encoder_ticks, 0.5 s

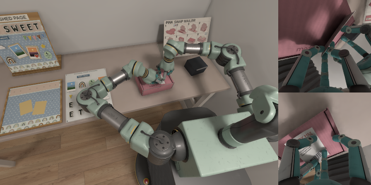R joints 102 5 -102 79 -109 100 1, 525 21 84, 1 -4 -100, -78 -63 2, 49, tips 0 -32 146, 28 16 146, -29 16 146. L joints 80 49 -80 113 -95 62 18, 472 78 95, 8 -69 -72, 90 -26 35, 0, tips 0 7 146, 8 -3 147, -6 -3 145. Torso joints 264. Base. Camera -29 343 822, 51 -15 -85, -18 -98 7
3205,2108,882,2942,808,3190,2062,49,0,-32,146,28,16,146,-29,16,146,2959,2608,1133,3338,967,2758,2253,0,0,7,146,8,-3,147,-6,-3,145,264,0,0,2048

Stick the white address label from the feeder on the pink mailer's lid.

3201,2105,877,2937,808,3192,2059,53,0,-37,148,29,16,147,-29,18,147,2959,2609,1133,3338,969,2759,2252,20,0,16,147,16,-11,146,-15,-9,147,264,0,0,2048
